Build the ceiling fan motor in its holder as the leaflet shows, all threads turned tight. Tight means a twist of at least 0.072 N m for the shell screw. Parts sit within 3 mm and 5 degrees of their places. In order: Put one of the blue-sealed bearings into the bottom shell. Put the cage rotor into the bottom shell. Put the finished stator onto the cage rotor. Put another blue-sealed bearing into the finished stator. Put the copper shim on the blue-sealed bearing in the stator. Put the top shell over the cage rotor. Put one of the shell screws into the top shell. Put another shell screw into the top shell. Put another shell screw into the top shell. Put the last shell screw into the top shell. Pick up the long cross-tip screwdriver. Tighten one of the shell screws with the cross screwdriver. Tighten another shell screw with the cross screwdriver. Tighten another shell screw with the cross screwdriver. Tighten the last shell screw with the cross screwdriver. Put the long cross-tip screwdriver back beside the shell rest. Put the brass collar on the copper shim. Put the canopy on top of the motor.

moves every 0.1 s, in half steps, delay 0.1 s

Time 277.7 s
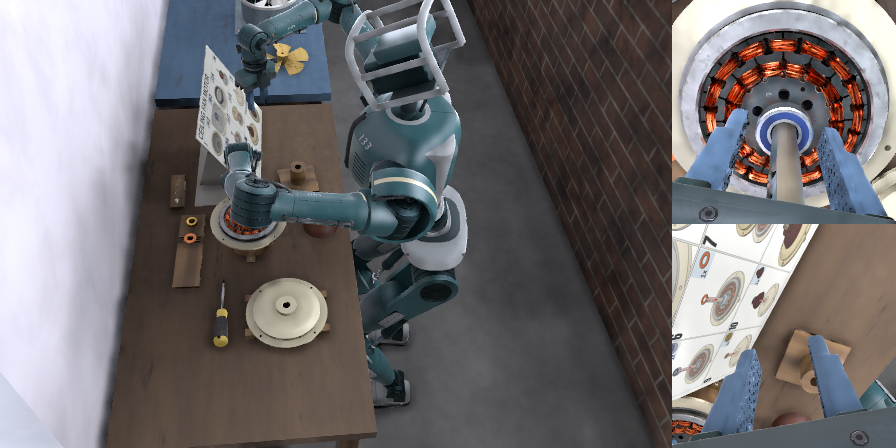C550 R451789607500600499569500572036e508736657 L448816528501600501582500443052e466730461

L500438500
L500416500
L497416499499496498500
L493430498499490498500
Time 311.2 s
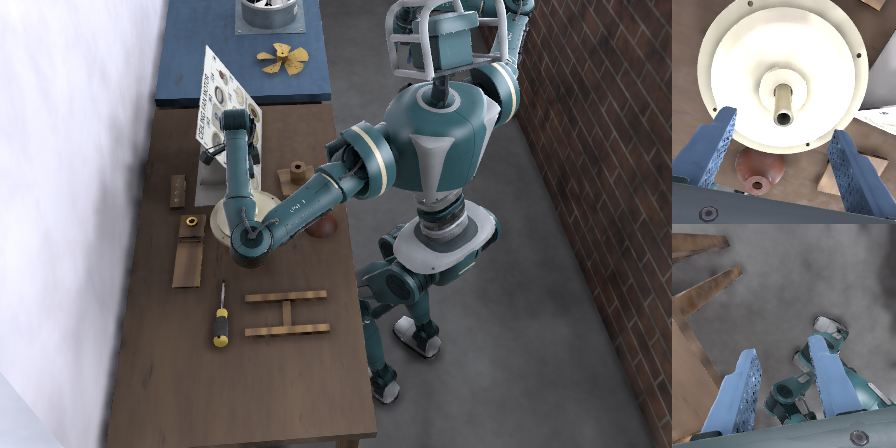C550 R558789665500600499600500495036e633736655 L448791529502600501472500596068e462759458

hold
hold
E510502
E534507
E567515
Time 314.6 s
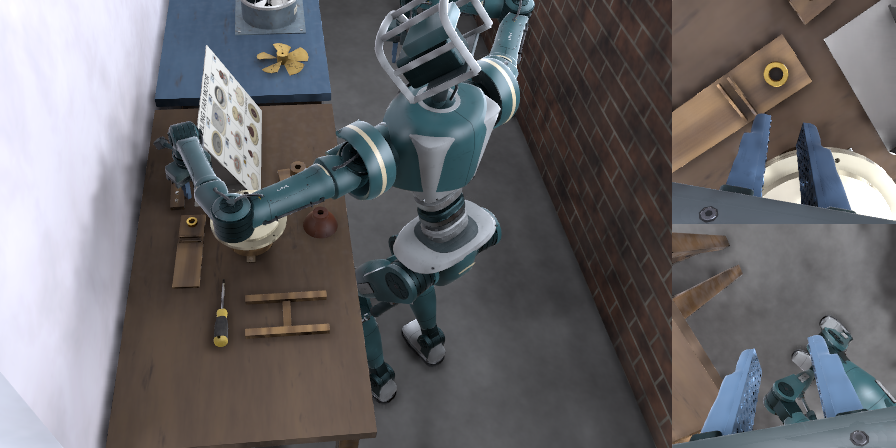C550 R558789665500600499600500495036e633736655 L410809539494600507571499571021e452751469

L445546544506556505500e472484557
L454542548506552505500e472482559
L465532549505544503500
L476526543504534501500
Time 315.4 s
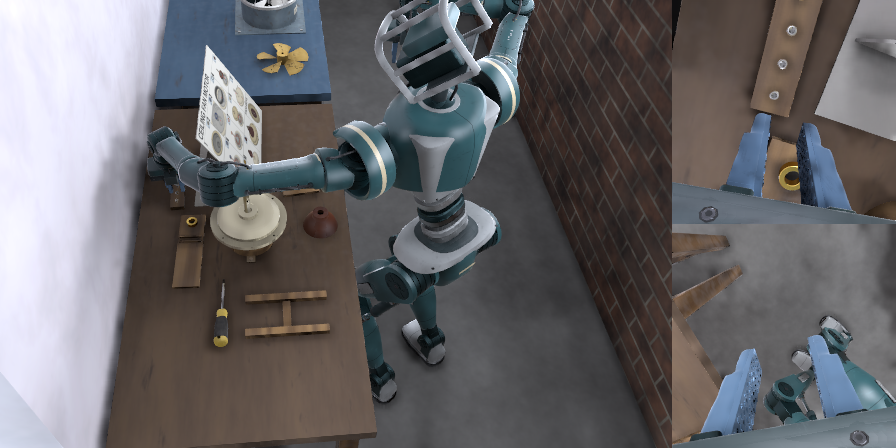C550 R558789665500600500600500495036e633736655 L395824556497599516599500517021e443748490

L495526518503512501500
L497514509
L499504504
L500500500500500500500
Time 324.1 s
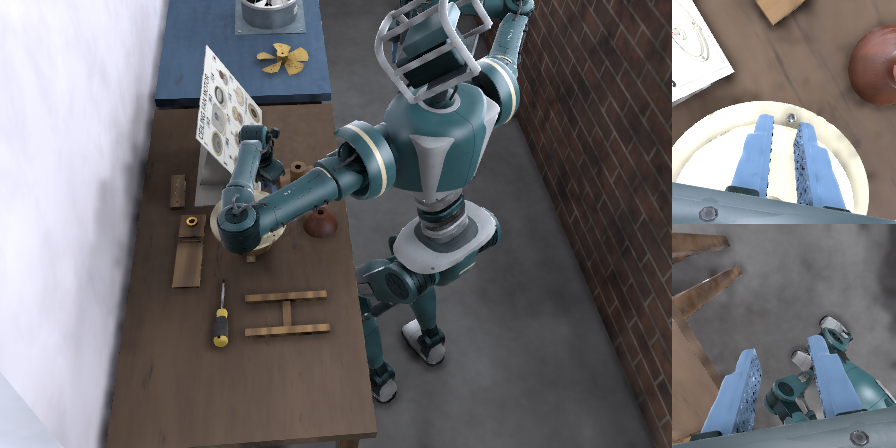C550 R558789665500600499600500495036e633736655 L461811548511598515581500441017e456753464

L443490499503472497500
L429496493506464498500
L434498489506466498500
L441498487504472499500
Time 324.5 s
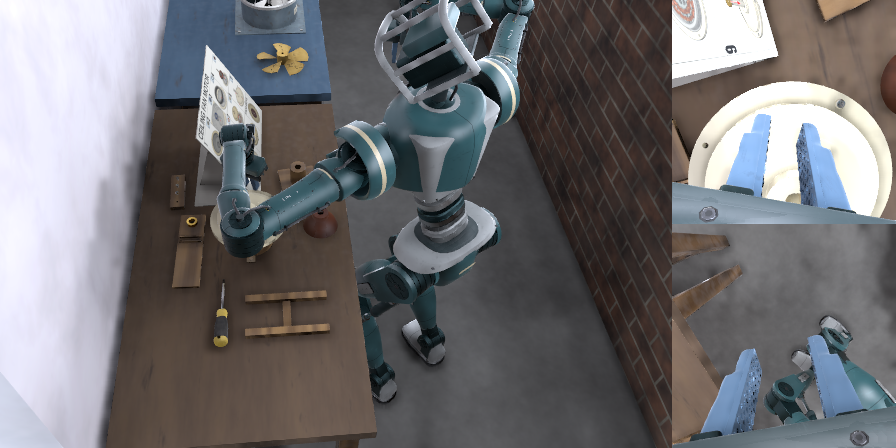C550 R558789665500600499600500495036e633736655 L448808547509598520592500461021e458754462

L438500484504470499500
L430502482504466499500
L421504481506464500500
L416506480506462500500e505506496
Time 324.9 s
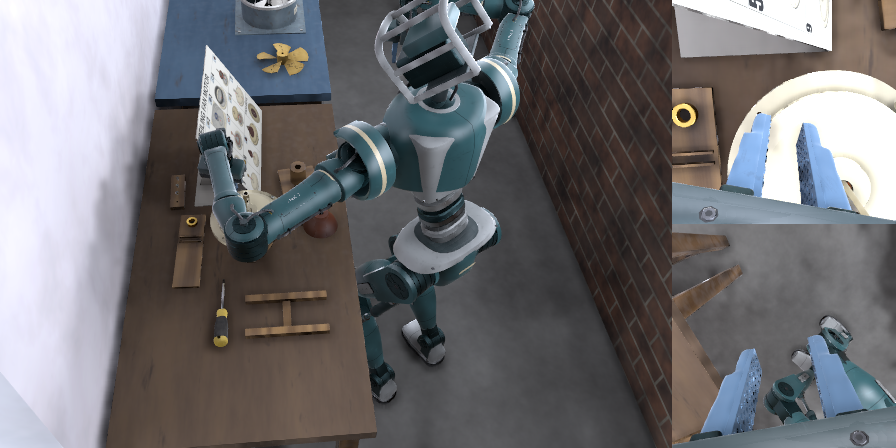C550 R558789665500600499600500495036e633736655 L433809543505597525599499484021e460755459

L424510484504468501500e499506503
L432516490504476501500
L427526502503484501500
L418534513502490499500
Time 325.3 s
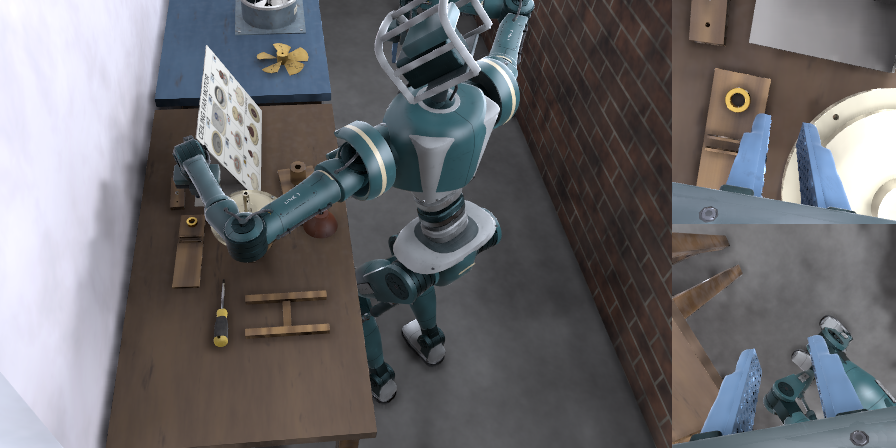C550 R558789665500600499600500495036e633736655 L416812539499596529600499507021e460755460

L418538532
L424538553
L438536571
L450532582500500500500
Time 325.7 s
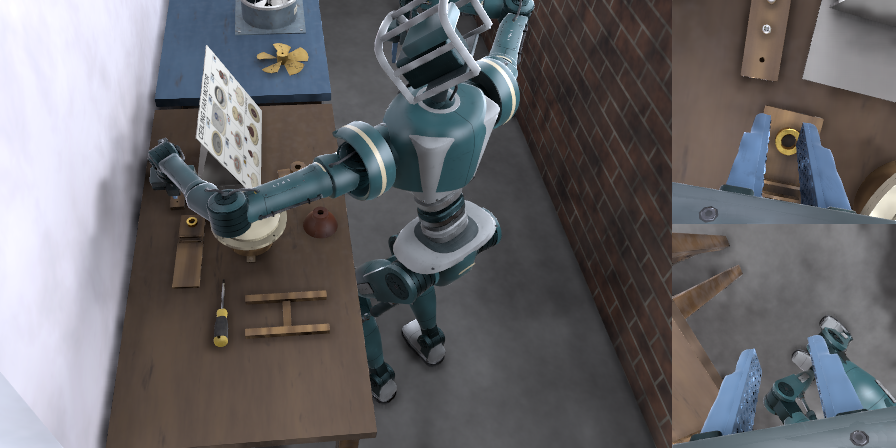C550 R558789665500600500600500495036e633736655 L399820548498596529600499510021e450751473

L465530584e464492599
L476530579
L486528557
L495526531
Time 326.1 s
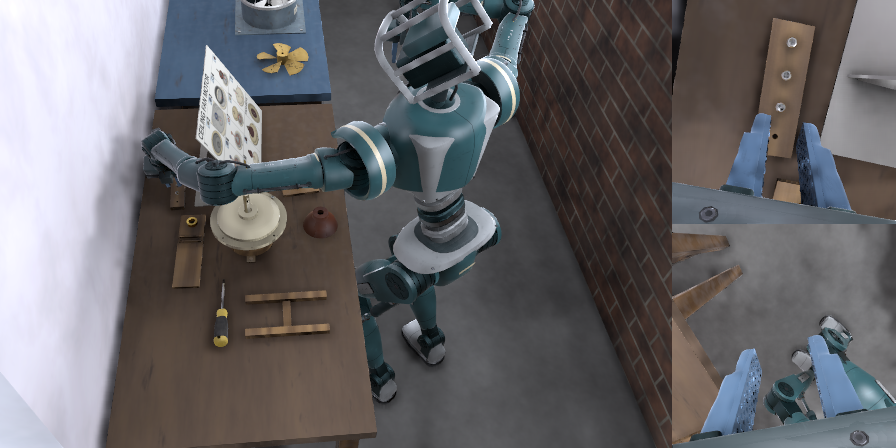C550 R558789665500600500600500495036e633736655 L391826564498596529600499510021e442750494

L498514513
hold
hold
hold
L501510497
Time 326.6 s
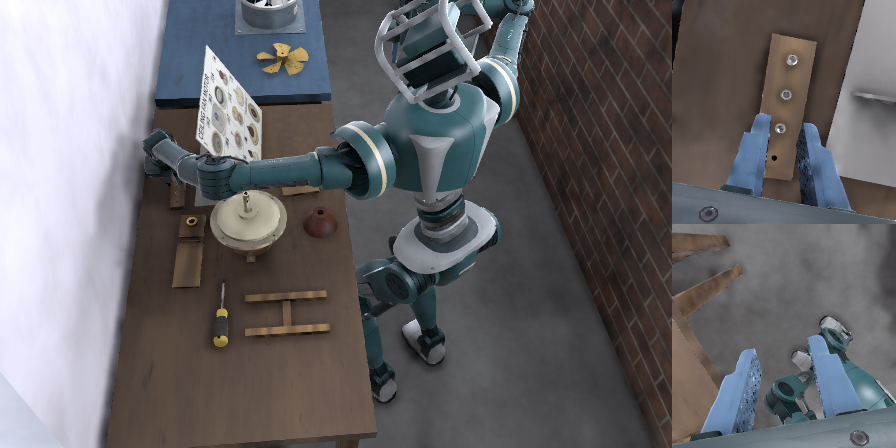C550 R558789665500600499600500495036e633736655 L391829567497596529600500510021e441751499

L501522497
L500530500
L500532500
L500528500
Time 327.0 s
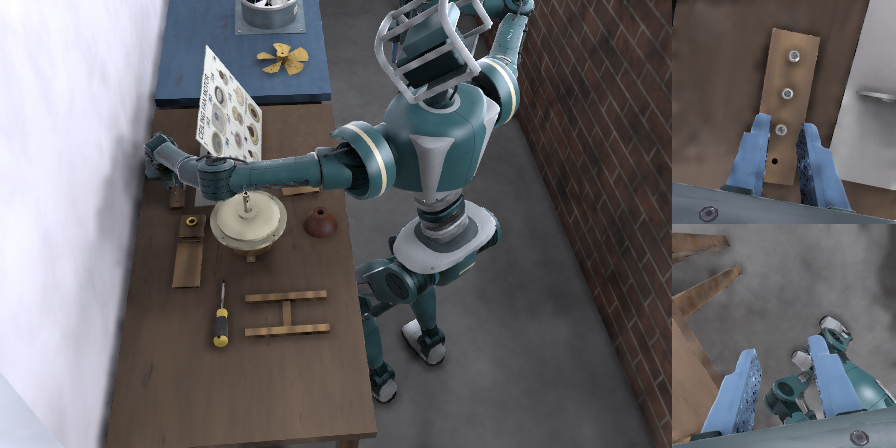C550 R558789665500600499600500495036e633736655 L391833567497596529600500510021e440753499

L500522500
L500512500
hold
hold
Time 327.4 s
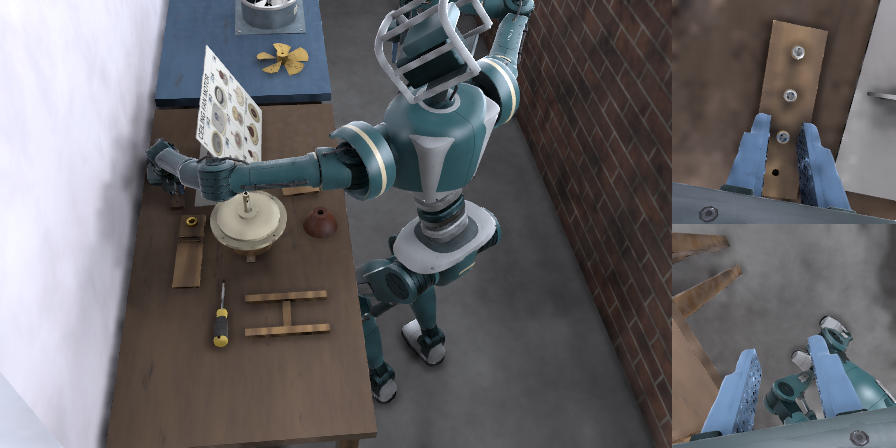C550 R558789665500600499600500495036e633736655 L391838567497596529600500510021e440755501

L500500500500498500479
hold
hold
hold
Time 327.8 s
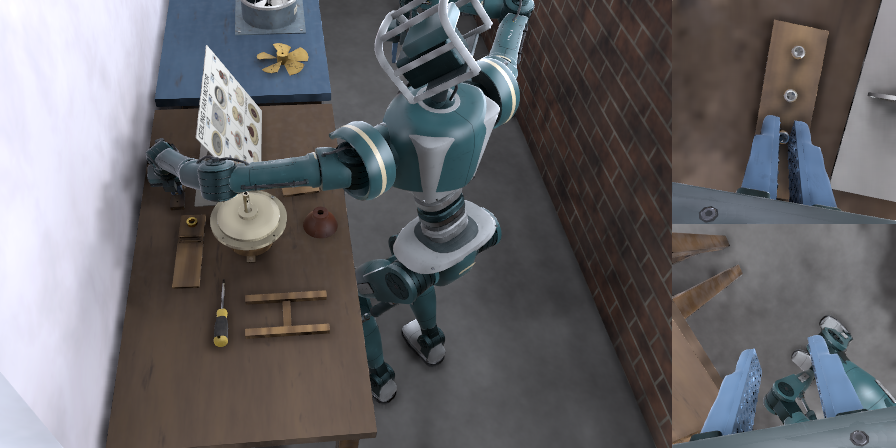C550 R558789665500600499600500495036e633736655 L391838567497596529599500510008e440755501

hold
hold
L499486498
L501470496
L508452487
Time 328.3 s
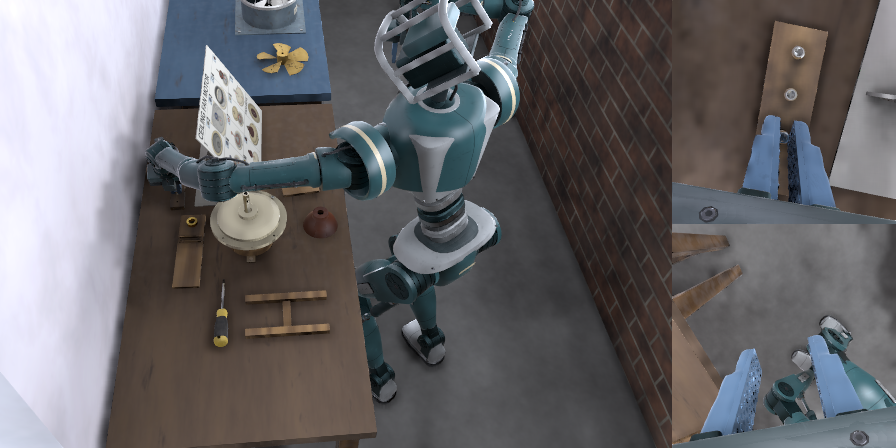C550 R558789665500600499600500495036e633736655 L391836566497596529599500510008e440755500

L514440472
L529444451498502501500
L542452434498500501500
L551458434500496500500
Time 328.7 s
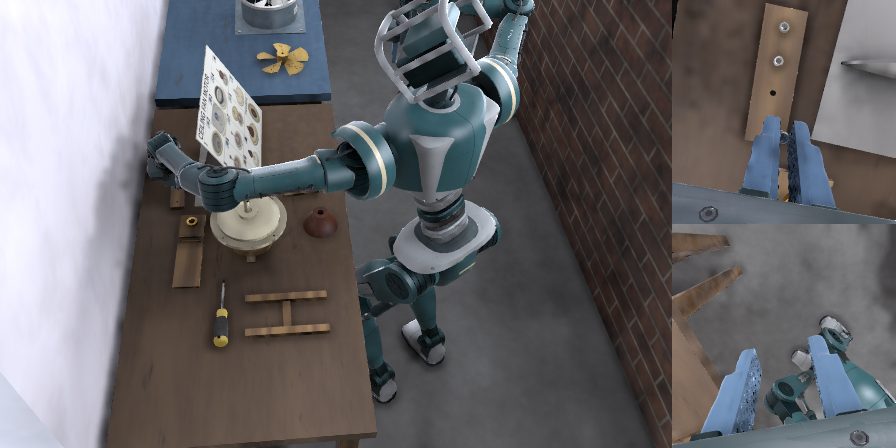C550 R558789665500600499600500495036e633736655 L396824558497596529599501510008e443750489

L551464442500494500500
L544472459500488500500
L533480473499482498500
L530484480499478498500
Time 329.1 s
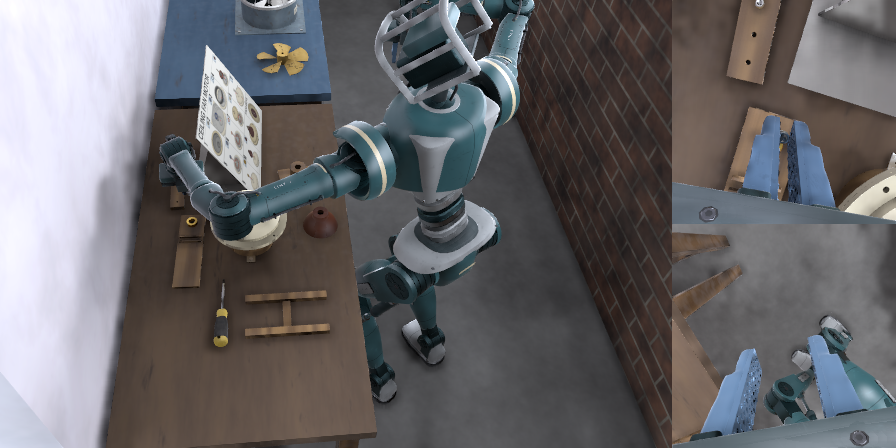C550 R558789665500600499600500495036e633736655 L406817548494596529598501518008e451752471

L529484485500474500500
L527484487500470500500
L527486487500470500500
L526488490500472500500
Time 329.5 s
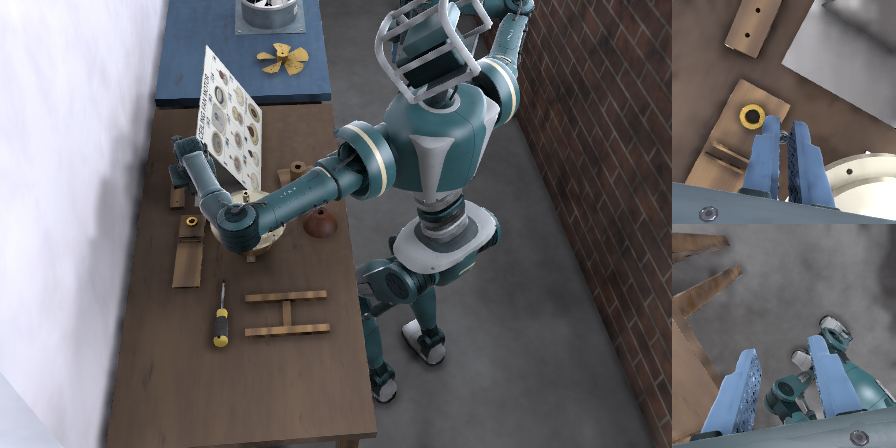C550 R558789665500600499600500495036e633736655 L412813544488596527593500538008e456753465

L527488492499472498500
L535484491499464498500e515510487
L544482493500456500500e514514485
L544482495500454500500
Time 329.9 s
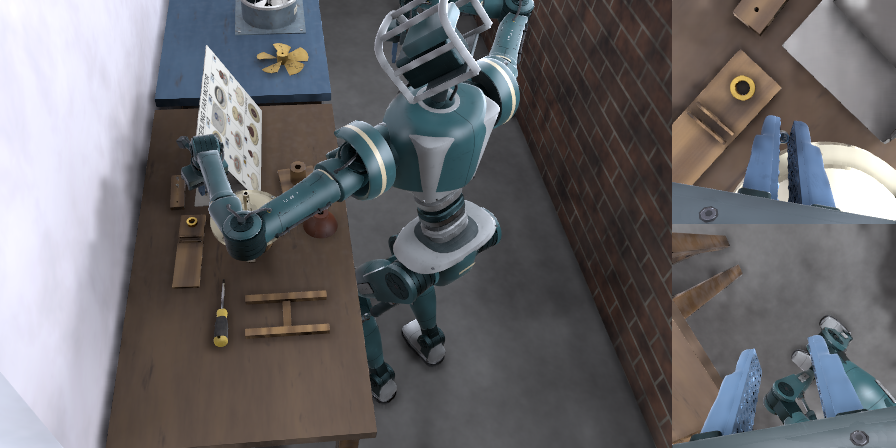C550 R558789665500600499600500495036e633736655 L420810542482596523580500560008e459755461

L542488495500458500500
L535496499500468500500
L528502502500476500500
L523512501499480498500
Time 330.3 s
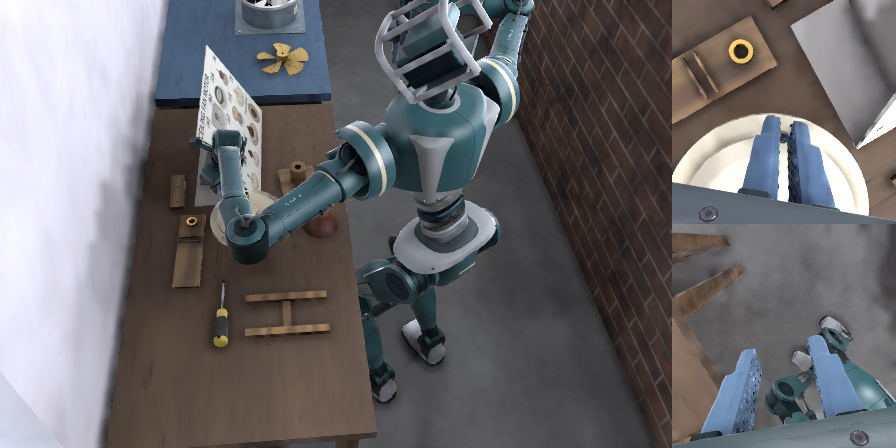C550 R558789665500600499600500495036e633736655 L428808542476595518560500580008e461756459

L521522502499482498500
L517526501500486500500
L509526501502492499500
L504516501
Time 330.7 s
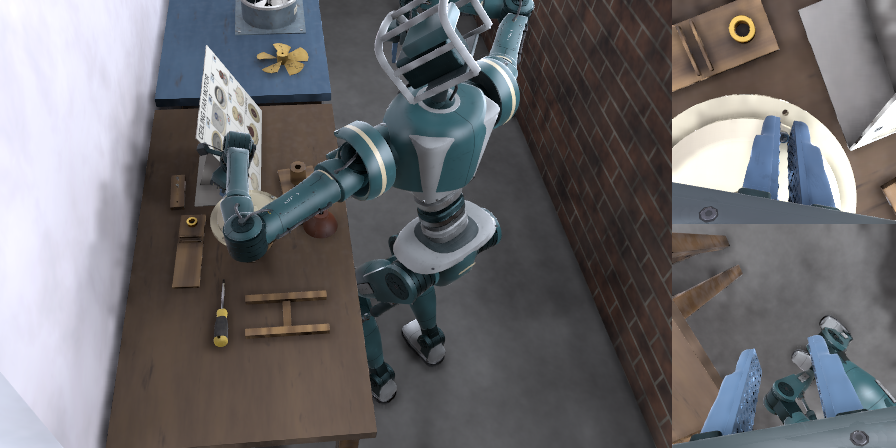C550 R558789665500600499600500495036e633736655 L432812542474596514550500587008e460755460

L502506499500498500500
L500500500
hold
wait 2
L498500501
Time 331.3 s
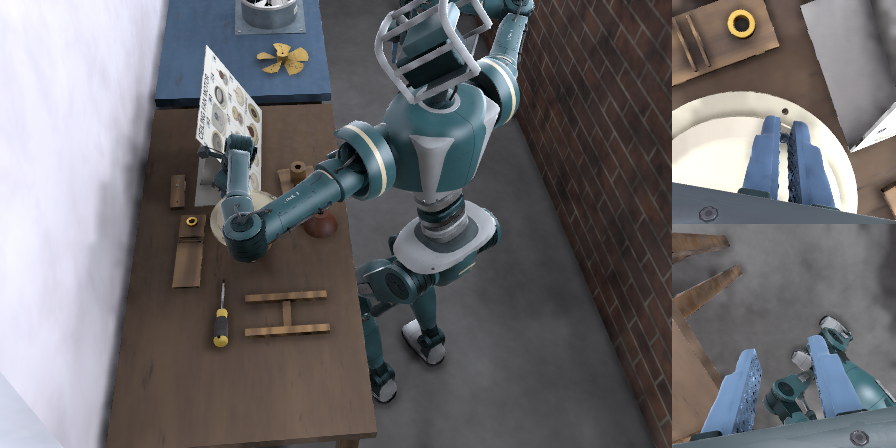C550 R558789665500600499600500495036e633736655 L433814542474596514548500587008e460755460

L495502504
L493504504
L493506504
L493506504
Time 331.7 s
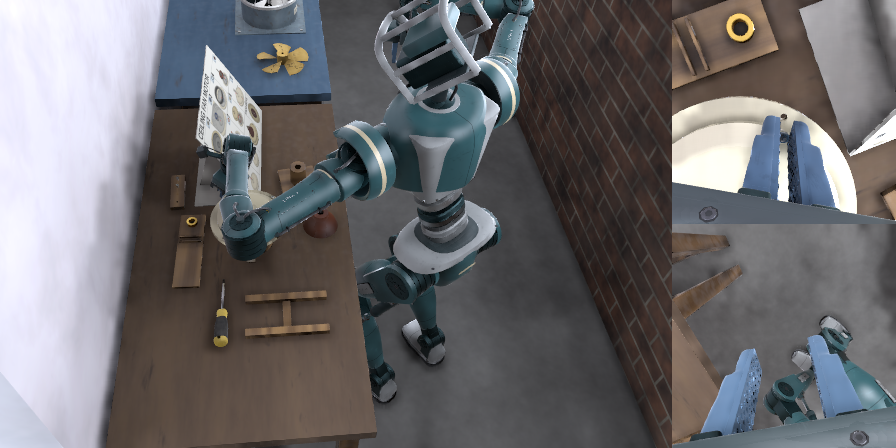C550 R558789665500600499600500495036e633736655 L432815543474596514549500587008e459755461

L493506504
L493506504
L493506504
L494506502
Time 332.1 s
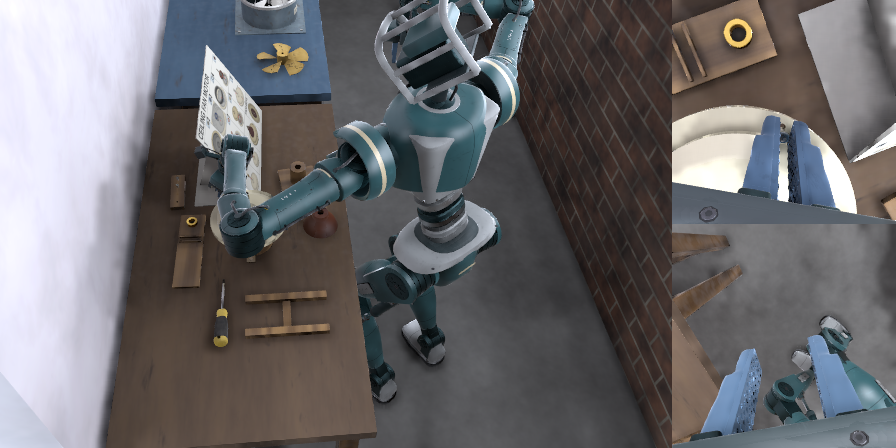C550 R558789665500600499600500495036e633736655 L430816544474596514548500587008e458755462

L498510501
L498512501
L498510501
L500510500
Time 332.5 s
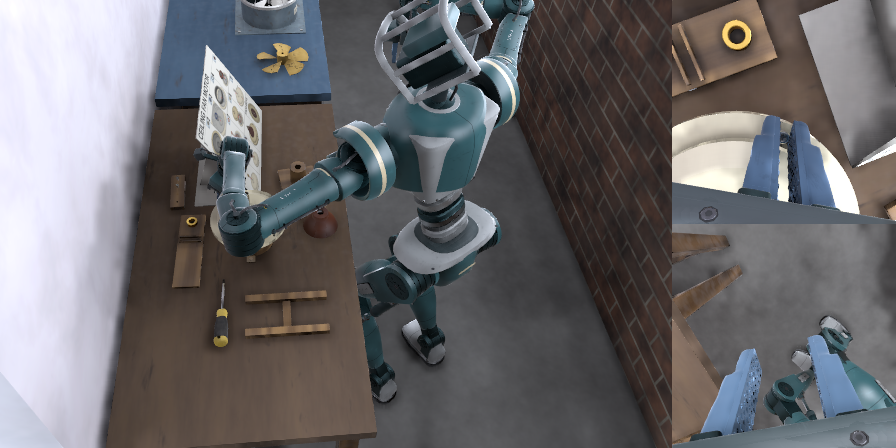C550 R558789665500600499600500495036e633736655 L429818544474596514548500587008e457754463

L502512499
L500512500
L501508502
L500500500
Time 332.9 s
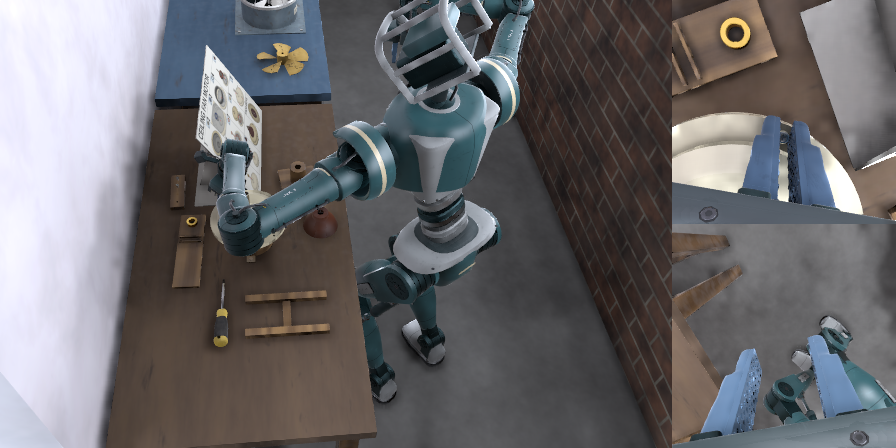C550 R558789665500600499600500495036e633736655 L429820544474595514549500587008e457754463

hold
hold
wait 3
L500500500500500500510
L500500500500500500509
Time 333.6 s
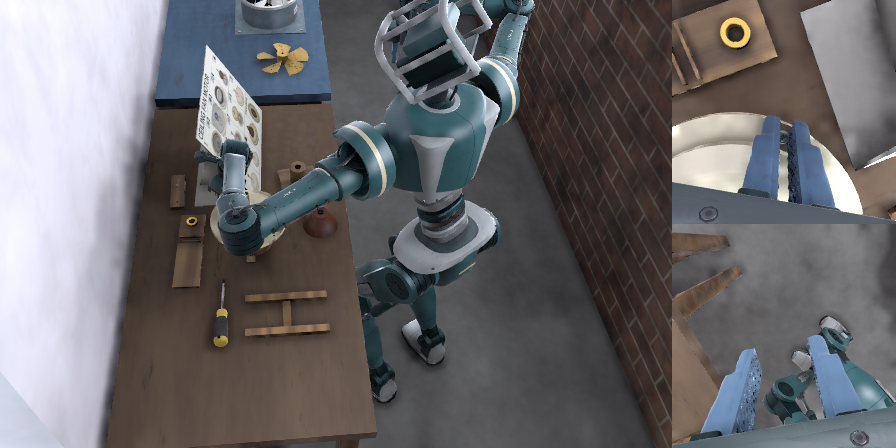C550 R558789665500600499600500495036e633736655 L429820544474596514549500587008e457754463

hold
hold
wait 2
L498486501
L493470498500502500500
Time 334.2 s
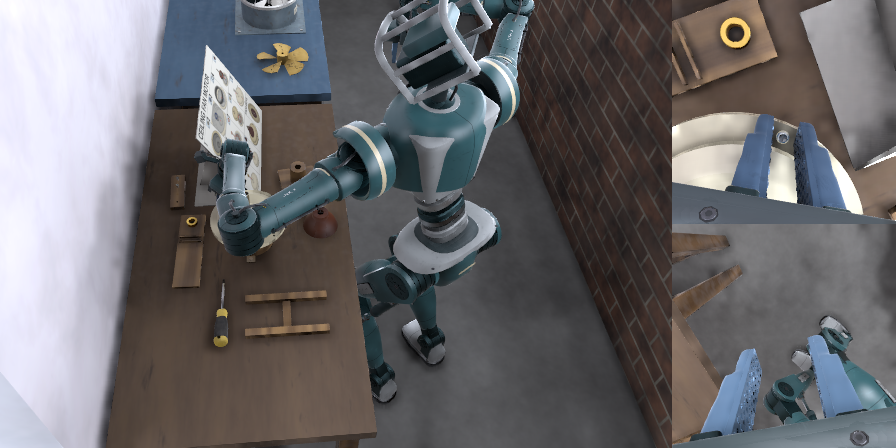C550 R558789665500600499600500495036e633736655 L429820544474596514549500587017e457754463

L481462493500508500500
L467462489500514500500
L450478486500522500500
L437498486500528500504
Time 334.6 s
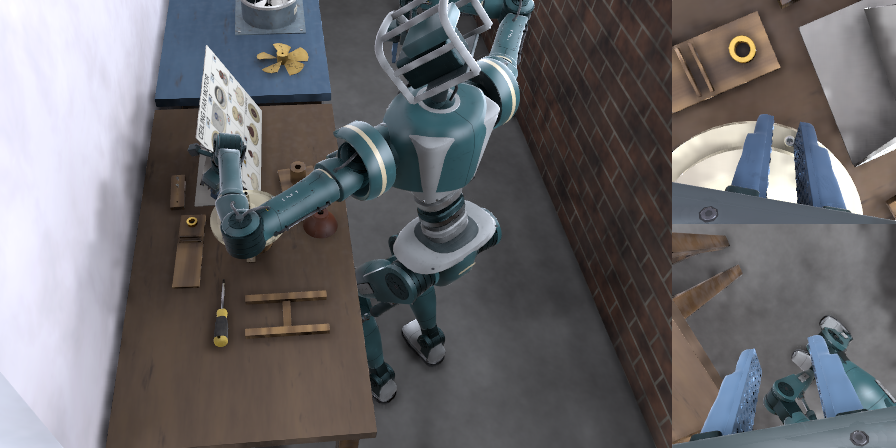C550 R558789665500600499600500495036e633736655 L425812543475595516554500584017e459755461

L436508489500528500500
L439512494500530500500
L446512500500530500500
L449514505500528500500
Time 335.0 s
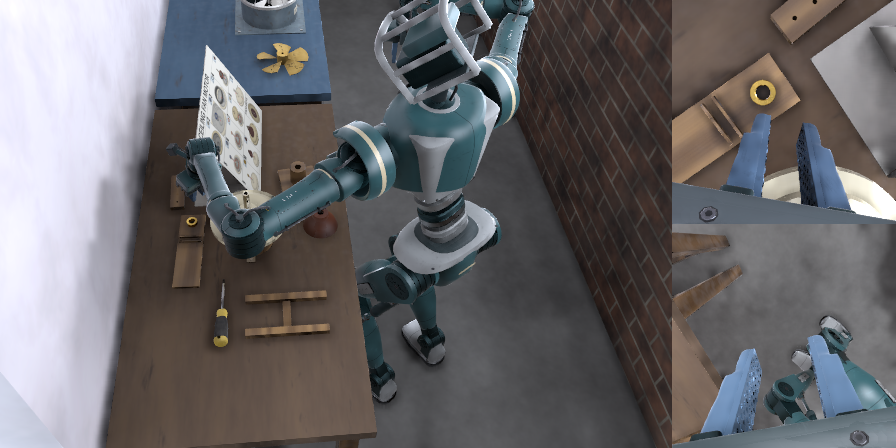C550 R558789665500600499600500495036e633736655 L413813540479596520568500573021e458754462

L452516513500530500500
L452516521500534500500
L456516526501534502500
L463516530501532502500
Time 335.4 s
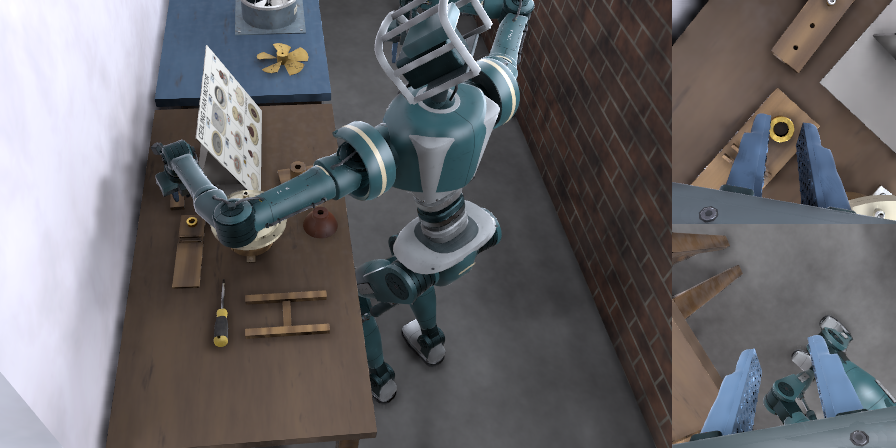C550 R558789665500600499600500495036e633736655 L402816542485596525583499555021e453752469

L470514537500530500500
L475514541500530500500
L481514546500530500500e476492558
L484514551500530500500e477492562
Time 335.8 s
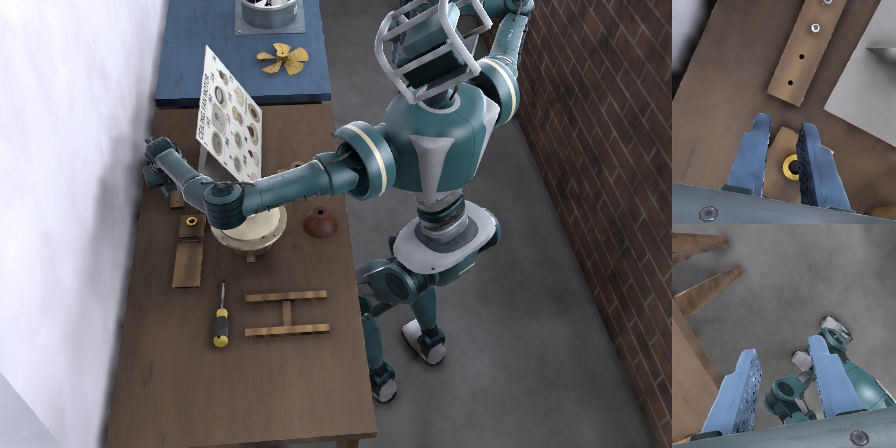C550 R558789665500600499600500495036e633736655 L393820550492596528595499530021e447751479

L487514560501530502500e477498568
L492518568501530502500e478504576
L494520569500528500500
L498522561500526500500
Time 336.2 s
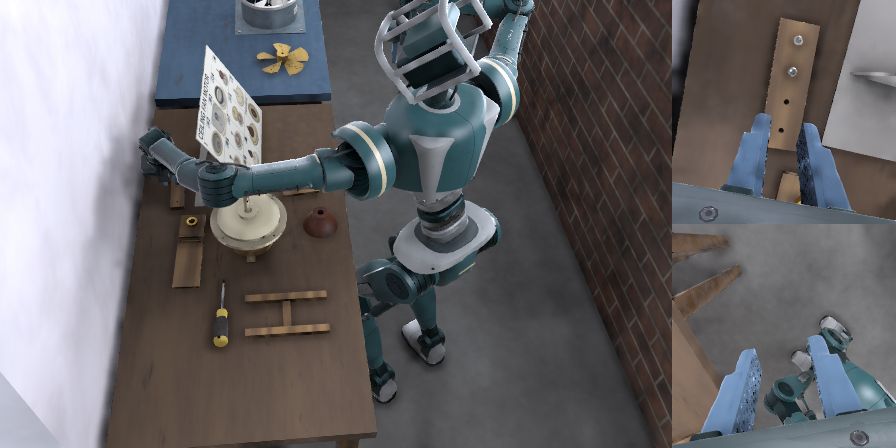C550 R558789665500600499600500495036e633736655 L390823564498596529600500507021e441750495

L502524546500518500500
L500524527500510500500
L500514513
hold
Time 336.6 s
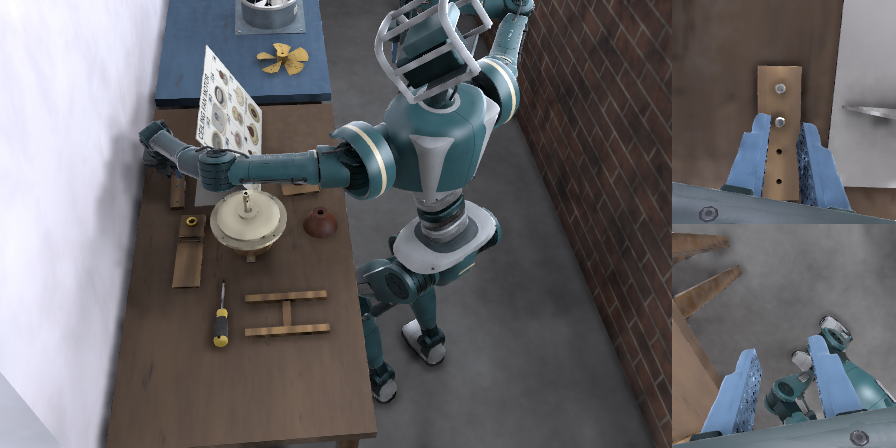C550 R558789665500600499600500495036e633736655 L390828574503596529600499493021e440754507

hold
hold
L499510498
L499522498501500502500
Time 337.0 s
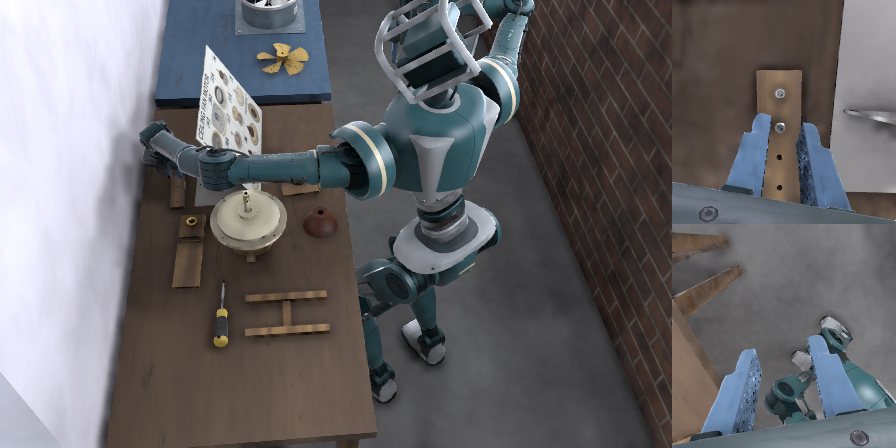C550 R558789665500600499600500495036e633736655 L390829574503596529600500493021e440754508

L500530500
L500532500
L500528500
L500522500
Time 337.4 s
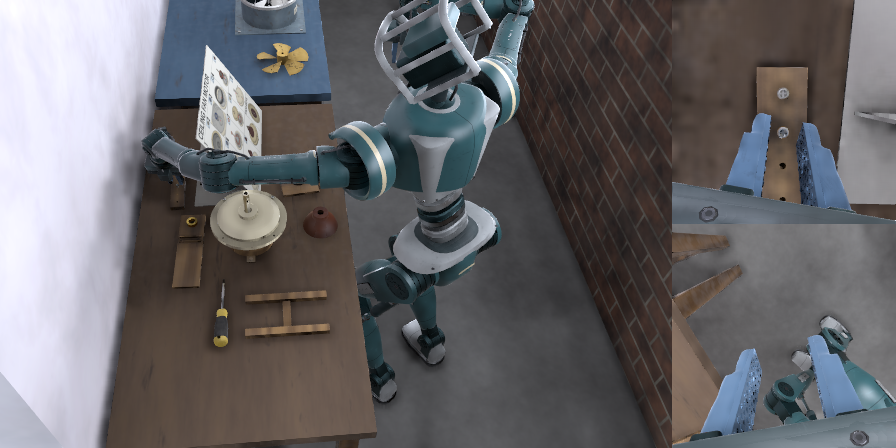C550 R558789665500600499600500495036e633736655 L390835574502596529600500492021e440756509

L500512500
hold
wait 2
L500500500502500499479
hold
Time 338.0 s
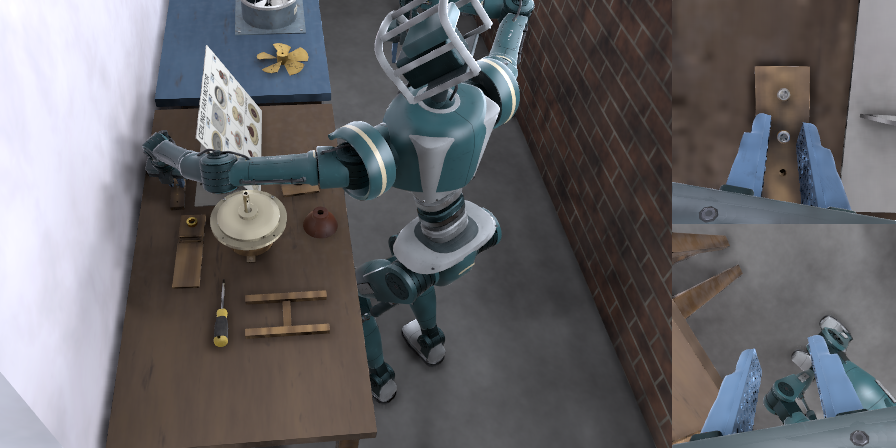C550 R558789665500600499600500495036e633736655 L390838574502596529600500492021e440758509

hold
hold
hold
hold
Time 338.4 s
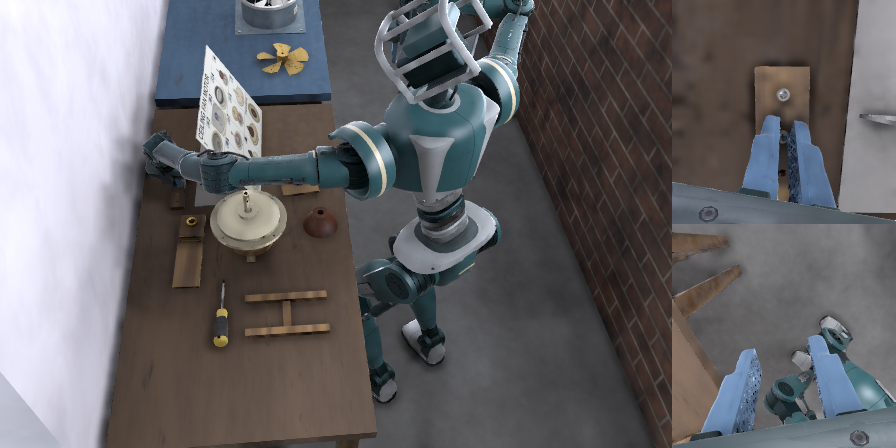C550 R558789665500600499600500495036e633736655 L390838574502595530600500492008e440758509

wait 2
L499486498
L501470496
L503452484
L508444466
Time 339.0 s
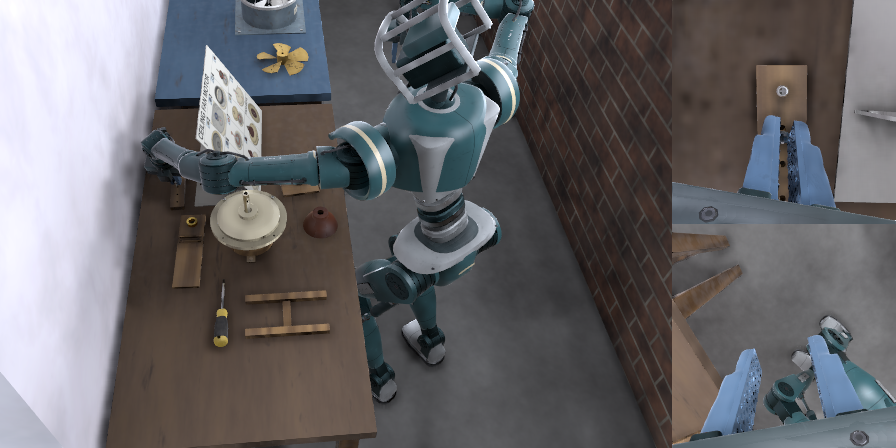C550 R558789665500600499600500495036e633736655 L390833573502595530600500492008e440757508

L516450438498500501500
L524460417
L532466408500500500500
L539468408
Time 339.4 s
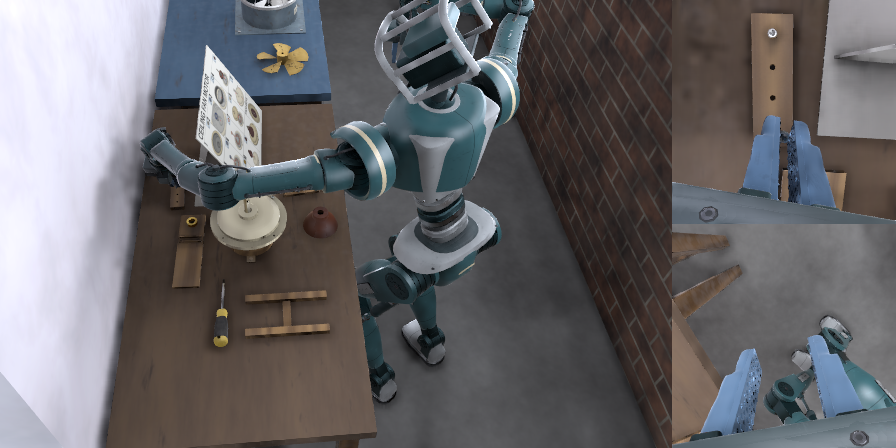C550 R558789665500600499600500495036e633736655 L394823559501596529600501493008e442751492

L545468410
L551468415500502500500
L551470430500508500500
L547474443499512498500
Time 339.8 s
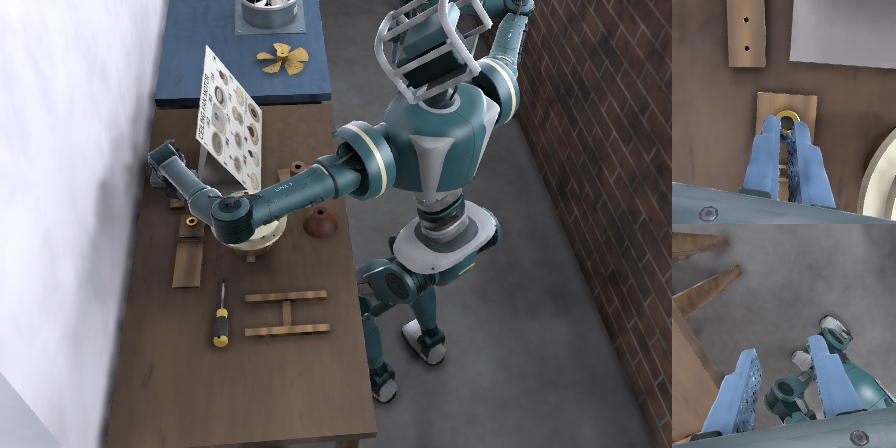C550 R558789665500600499600500495036e633736655 L403817542501595530600501493008e452752469

L538482461497516499500
L530488474500520500500e523512478
L526490477500526500500e516512483
L525488480499530498500e513508488
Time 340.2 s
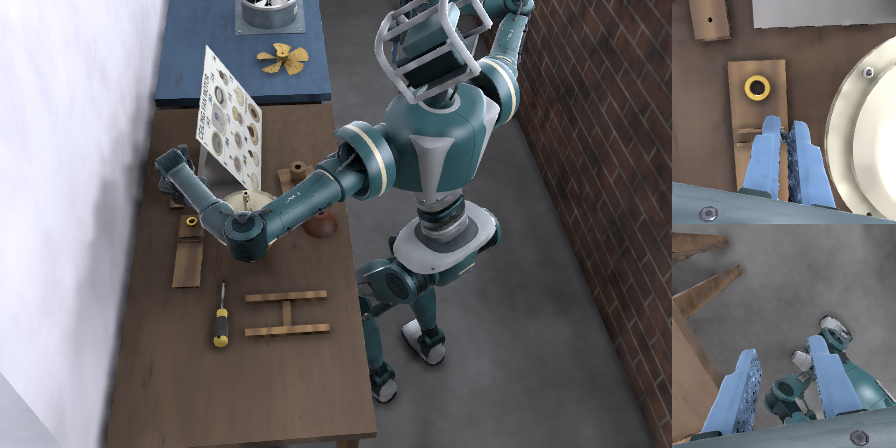C550 R558789665500600499600500495036e633736655 L412813532505596529598501481008e460755460

L526490482499530498500
L526490483500532500500
L537488476498544501500
L549484470498558501500
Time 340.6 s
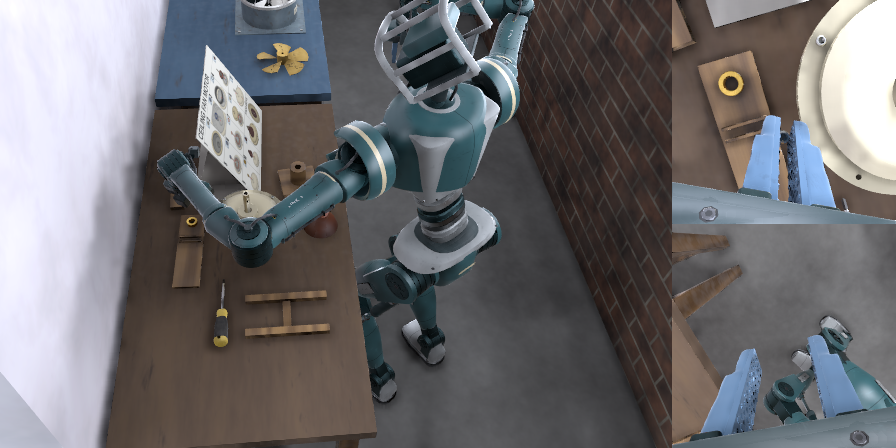C550 R558789665500600499600500495036e633736655 L419810527513596527589501454008e463756457

L559484469499568498500
L564486470499572498500
L566492471500574500500e517510486
L569498474498574501500e513508490
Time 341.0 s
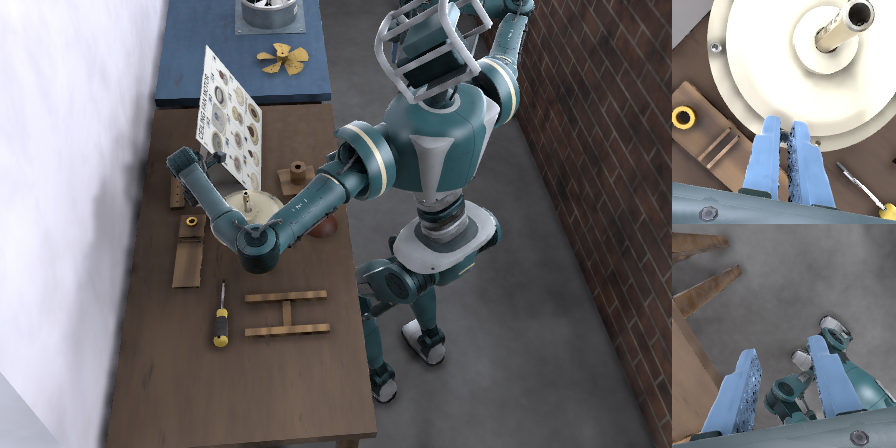C550 R558789665500600499600500495036e633736655 L431807522523596518560500420008e466757454

L567500479497570499500e512506490
L560500484499562498500
L547500490499548498500
L536500493499534498500
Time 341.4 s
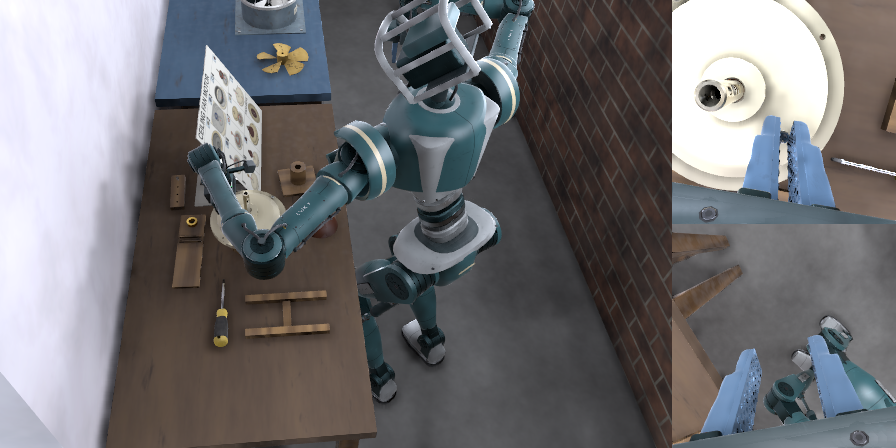C550 R558789665500600499600500495036e633736655 L447806517529596502507500400008e470758451

L530500495500530500500
L532500494500530500500
L536502495500534500500
L539504496499538498500
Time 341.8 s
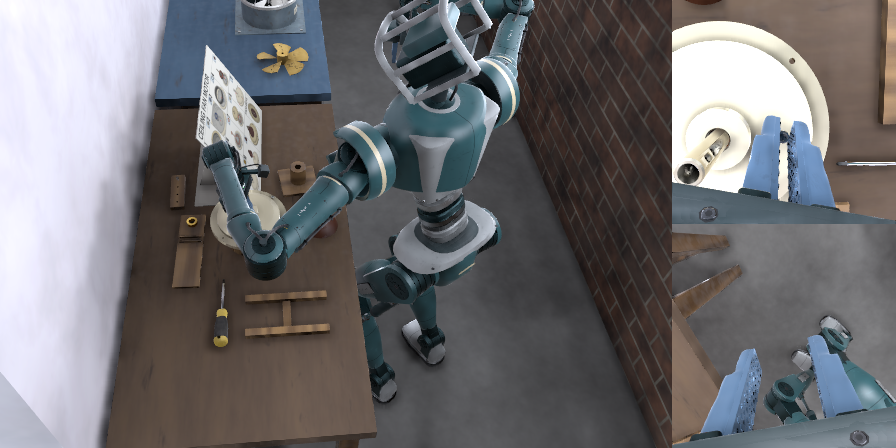C550 R558789665500600499600500495036e633736655 L454806516529596495482500402008e470758450

L535506498497534499500e498506501
L529510497500526500500e501508502
L523516499500520500500
L520522498500518500500
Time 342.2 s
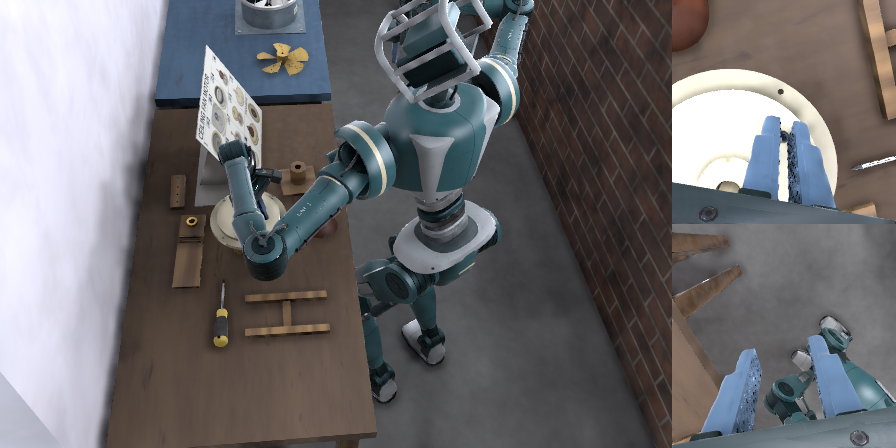C550 R558789665500600499600500495036e633736655 L461808515527595488459500409008e471759450

L515526500500514500500
L510526499500508500500
L504516501
hold
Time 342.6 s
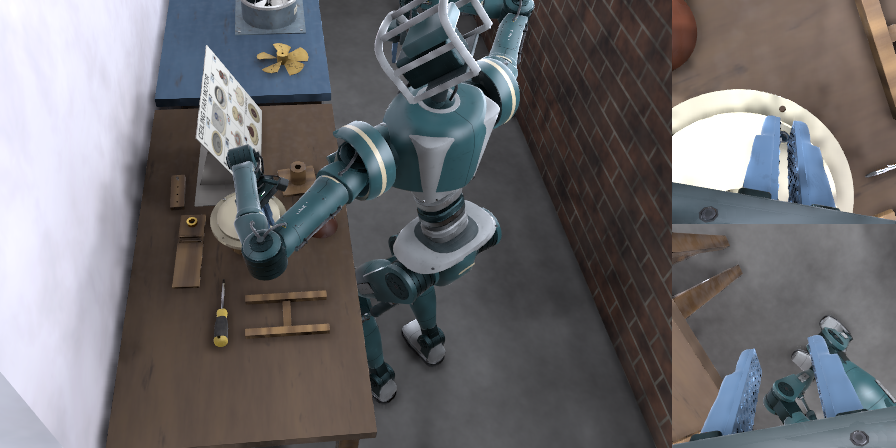C550 R558789665500600499600500495036e633736655 L464813515526595485452500412008e470758450

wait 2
L502500499
L504502499
L508504498
L509506495
